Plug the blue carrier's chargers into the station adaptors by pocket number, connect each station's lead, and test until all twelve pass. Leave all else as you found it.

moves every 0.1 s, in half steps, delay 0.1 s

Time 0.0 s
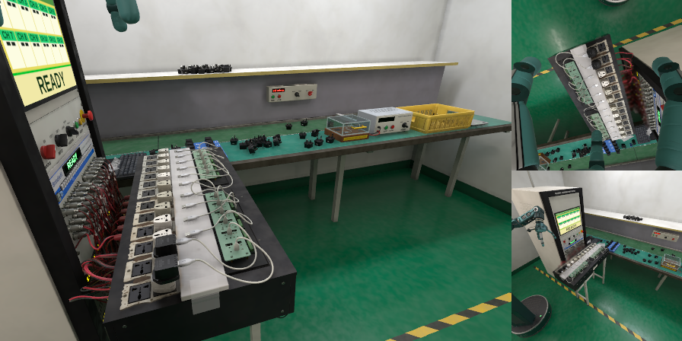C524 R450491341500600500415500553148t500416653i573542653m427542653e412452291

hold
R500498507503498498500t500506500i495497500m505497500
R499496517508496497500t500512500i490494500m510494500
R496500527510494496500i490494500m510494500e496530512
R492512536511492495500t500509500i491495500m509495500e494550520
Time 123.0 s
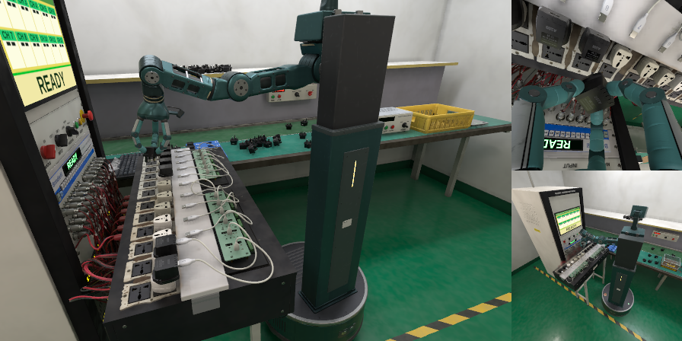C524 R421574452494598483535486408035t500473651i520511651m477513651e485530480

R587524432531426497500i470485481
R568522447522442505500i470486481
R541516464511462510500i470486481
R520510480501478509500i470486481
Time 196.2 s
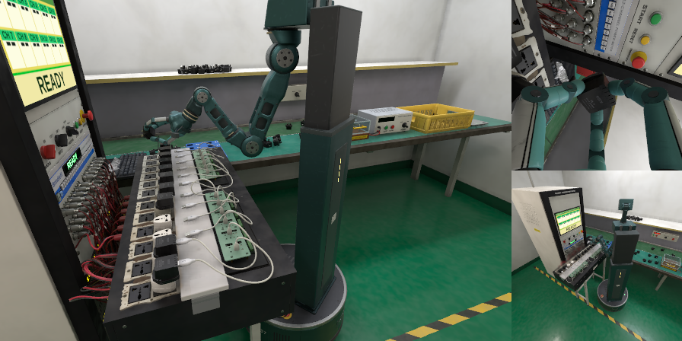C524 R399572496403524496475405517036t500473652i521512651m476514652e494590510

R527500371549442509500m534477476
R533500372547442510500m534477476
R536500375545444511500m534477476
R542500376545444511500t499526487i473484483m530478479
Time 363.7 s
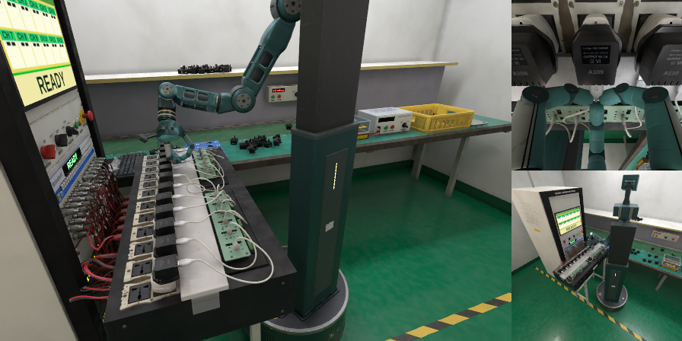C524 R429594481520598506521490597007t500487637i511506637m492505635e486544507

R503500501
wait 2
Rt500500498i500500498m497502501
Rt500497499i503502499m494504502
Rt500494499i506503499m491505502
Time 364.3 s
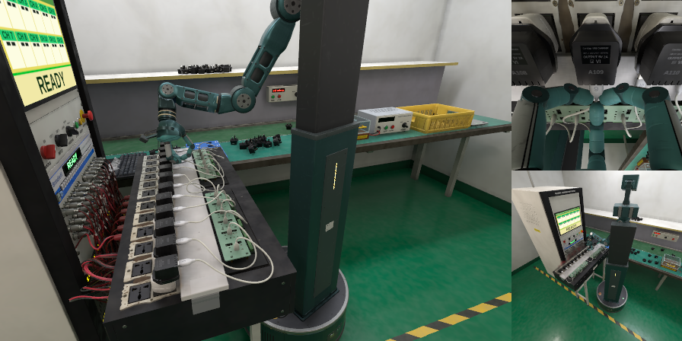C524 R429594481520598506521490597008t500486637i511507637m492505635e486544507

hold
Rm493504501
Rm497501500
hold
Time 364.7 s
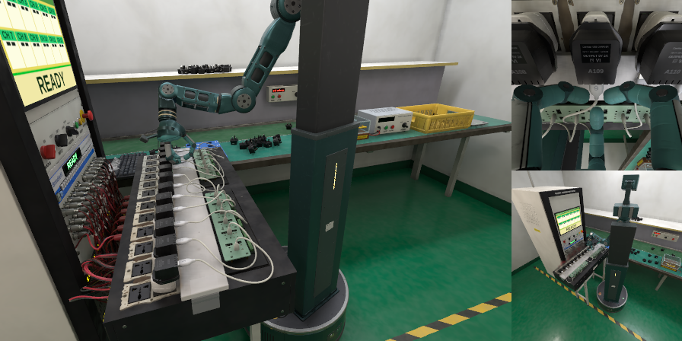C524 R430594481520598506521490597022t500481637i517510637m483510637e486544507

Rm501500500
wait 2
R500494500
R501488502
R504482507499500503500
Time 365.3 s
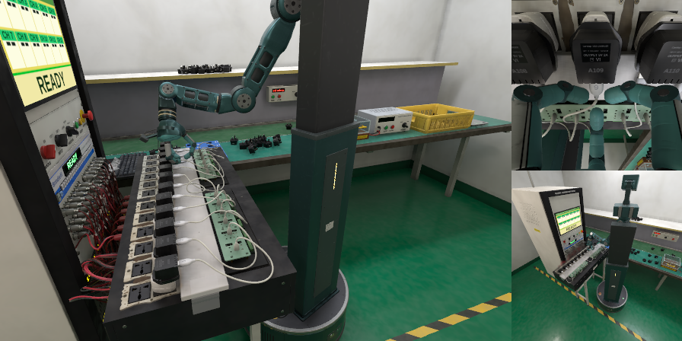C524 R430593481520598506521490597023t500480637i517510637m483510636e486544507

R505478516499500506500
R507480533498500511500
R509486551495500515500
R510494565495500518500
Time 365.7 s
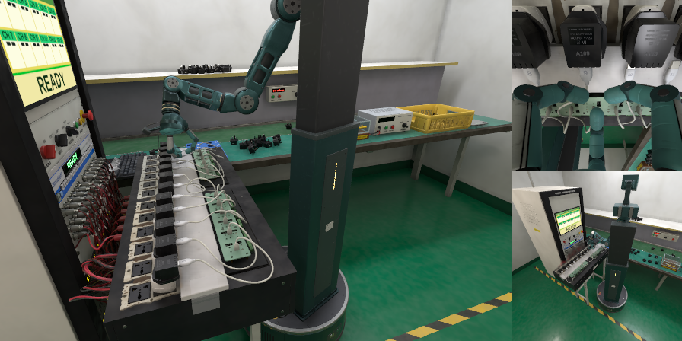C524 R431589487512599504522494597023t500480637i517510637m483510636e491547510

R509498566494500520500
R506500551495498515500
R504502533496498509500
R501502516499500506500
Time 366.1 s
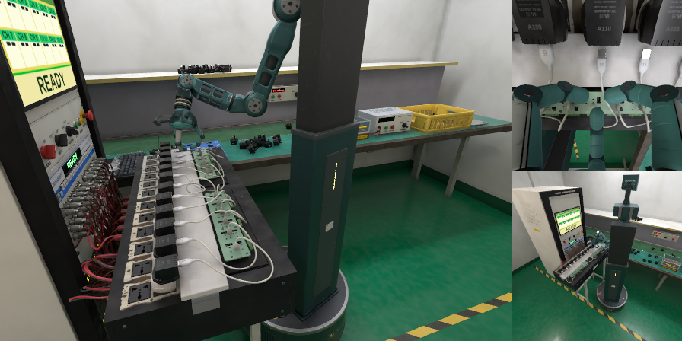C524 R432589498501600500521500598023t500480637i517510637m483510636e499550515

hold
hold
hold
R497506499501500497500
R492516498498500494500
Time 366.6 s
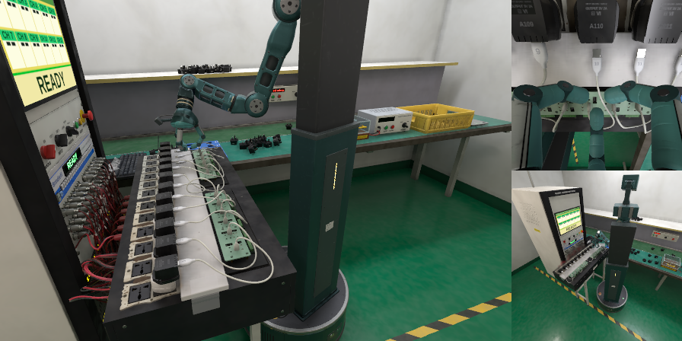C524 R432589499500600500522500598022t500480637i517510637m483510636e499550515

R485528495496500490500
R482536495496500490500
R483536496497500492500
R489532498498500494500
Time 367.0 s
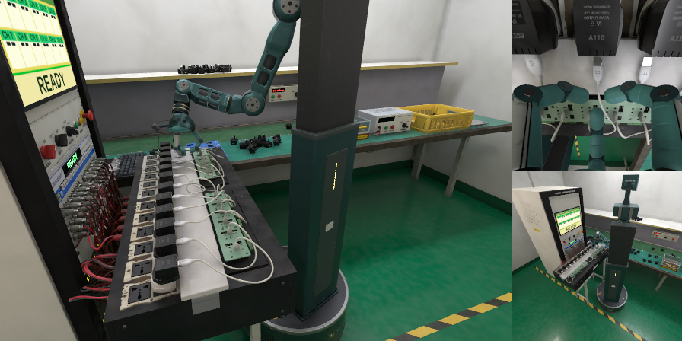C524 R429596498507600498522501598022t500480637i517510637m483510636e494548515

R492526498
R497522499
R499518498
R500512500
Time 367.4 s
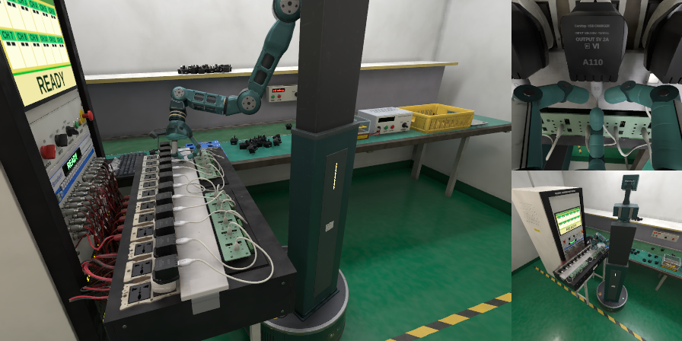C524 R428601497509600497522501598022t500480637i517510637m483510636e492547515

hold
R500502500
hold
hold
